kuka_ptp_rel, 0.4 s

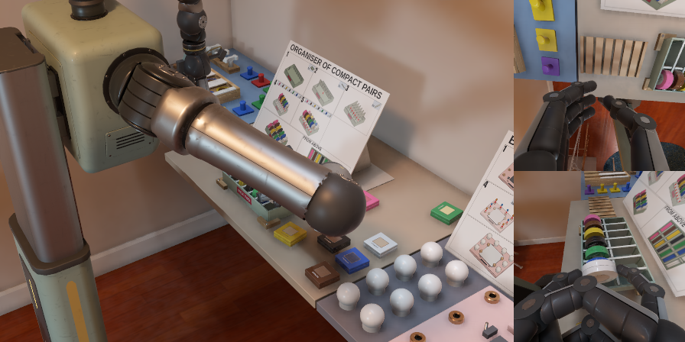R joints 57 64 -95 117 -21 12 132, 410 -82 87, 9 83 -54, 100 -7 5, 49, tips 0 -34 138, 23 -44 48, 0 33 148, -23 -45 45. L joints 116 59 -125 129 -72 3 -113, 405 291 167, 0 0 -100, 1 -100 0, 10, tips 0 15 145, 23 -13 147, 0 -13 147, -23 -13 146. Torso joints 774. Base. Camera -323 -1212 1020, 43 72 -55, 85 -53 -3

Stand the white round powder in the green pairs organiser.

R: PTP_REL {A1 -1.99, A2 -1.44, A3 -0.38, A4 -2.28, A5 1.55, A6 -0.14, A7 -1.10}
R: GRIP(33.5)
L: GRIP(9.7)
